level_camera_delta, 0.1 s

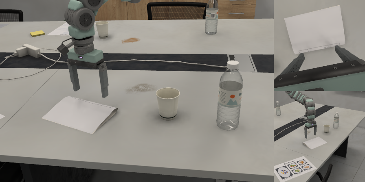R -189 479 934, 0 100 0, -88 0 48, 110. Camera 1289, -3 47 88, 100 6 0

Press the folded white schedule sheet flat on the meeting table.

R500500500500500500500
